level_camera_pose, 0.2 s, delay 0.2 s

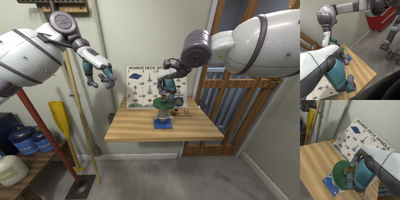R 75 224 448, 0 100 3, -39 -3 92, 11, tips 25 34 134, 27 76 136, 9 54 93. L -210 162 419, 0 100 1, -97 0 23, 24, tips 24 -28 133, 25 -89 135, 9 -54 93. Camera 380, 0 47 88, 100 0 0
R519556362500600503461497592011t500500500i500500500m500500500 L447540355500600501403500523024t500500500i500500500m500500500

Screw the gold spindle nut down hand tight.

R519556361500600502484498599000t500511496i501492496m500500493
